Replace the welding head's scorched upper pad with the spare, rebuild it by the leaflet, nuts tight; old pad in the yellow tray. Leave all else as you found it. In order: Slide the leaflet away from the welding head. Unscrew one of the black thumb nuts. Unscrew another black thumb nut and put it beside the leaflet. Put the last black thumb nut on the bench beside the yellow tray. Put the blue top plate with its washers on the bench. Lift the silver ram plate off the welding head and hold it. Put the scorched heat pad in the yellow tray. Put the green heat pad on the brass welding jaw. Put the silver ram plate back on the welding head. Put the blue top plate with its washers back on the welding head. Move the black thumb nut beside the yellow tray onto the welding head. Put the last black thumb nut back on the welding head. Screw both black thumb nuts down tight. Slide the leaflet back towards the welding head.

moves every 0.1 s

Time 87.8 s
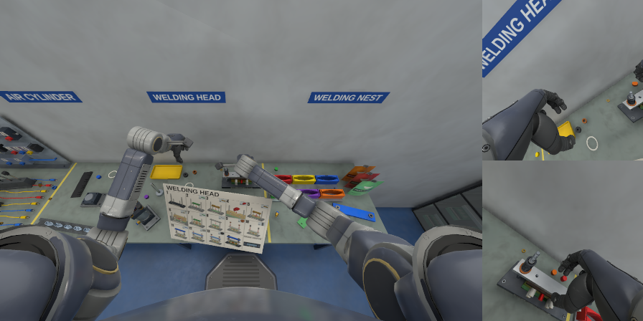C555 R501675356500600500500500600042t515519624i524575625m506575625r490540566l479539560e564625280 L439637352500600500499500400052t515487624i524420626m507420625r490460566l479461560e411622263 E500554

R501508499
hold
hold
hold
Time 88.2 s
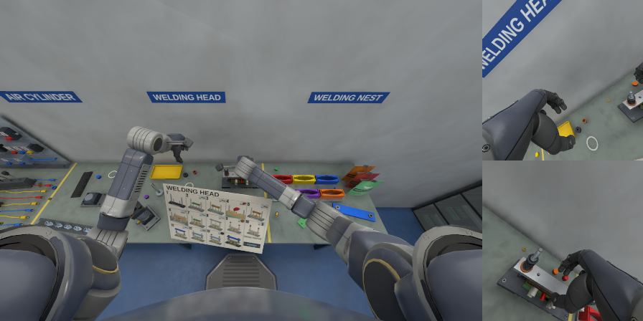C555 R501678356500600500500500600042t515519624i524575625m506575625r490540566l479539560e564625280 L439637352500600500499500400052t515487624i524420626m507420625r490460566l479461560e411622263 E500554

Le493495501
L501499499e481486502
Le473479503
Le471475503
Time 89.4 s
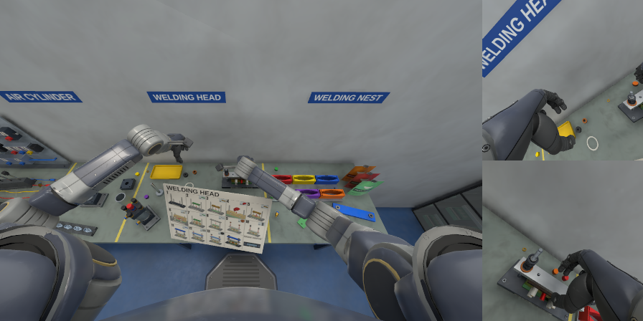C555 R501678356500600500500500600042t515519624i524575625m506575625r490540566l479539560e564625280 L439637352500600500499500400052t515487624i524420626m507420625r490460566l479461560e385591268 E500554

hold
R501500499
R501504499
R501509499
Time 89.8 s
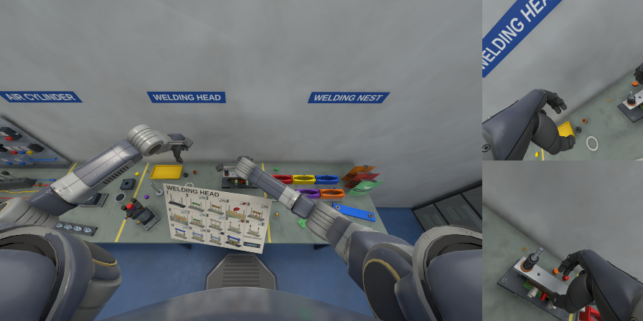C555 R501679356500600500500500600042t515519624i524575625m506575625r490540566l479539560e564625280 L439637352500600500499500400052t515487624i524420626m507420625r490460566l479461560e385590268 E500554

R502513499
R501514499
R501511499
R501506498
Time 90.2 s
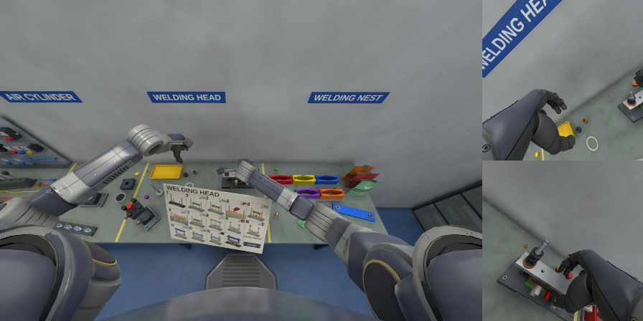C555 R501684356500600500500500600042t515519624i524575625m506575625r490540566l479539560e563626279 L439637352500600500499500400052t515487624i524420626m507420625r490460566l479461560e385590268 E500554

hold
hold
Rt500504500i500496500m500496500
Rt500505500i500495500m500495500
Rt500505500m500495500
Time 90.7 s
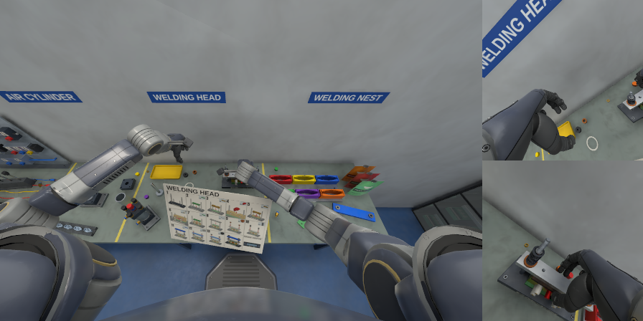C555 R501685356500600500500500600036t515522624i524572625m506572625r490540566l479539560e563626279 L439637352500600500499500400052t515487624i524420626m507420625r490460566l479461560e385591268 E500554

Rt500504500i500495500m500495500
Rt500504500i500495500m500495500
Rt500504500i500495500m500495500
Rt500501500i500499500m500499500
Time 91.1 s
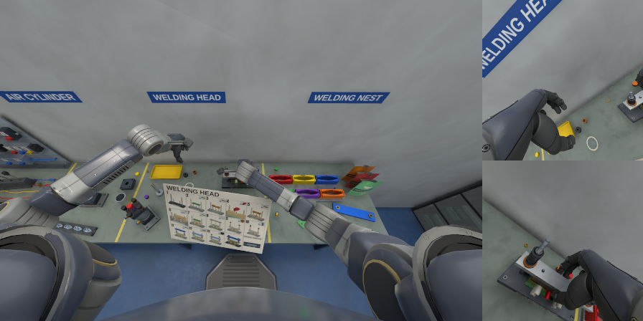C555 R501685356500600500500500600028t515525625i524568626m506568626r490540566l479539560e563626279 L439637352500600500499500400052t515487624i524420626m507420625r490460566l479461560e385590268 E500554

Rt500508498i500497499m500497498r500500499l500500499
R501500499t501516496i499493498m500493497r500500497l501500497
Rt502521493i499490497m499490496
Rt502520494r500500497l501500497
R501496499t502520494i499489497m499489496r500500497l501500497
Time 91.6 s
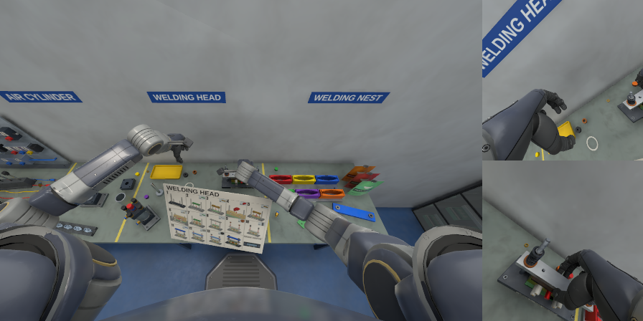C555 R501685356500600500500500600025t515527624i524567625m506567625r491540563l479539557e563626279 L439637352500600500499500400052t515487624i524420626m507420625r490460566l479461560e385590268 E500554

R501493499
R501489499r500500497l500500498
R501485499r499500497l500500498
R501480499 L501499498
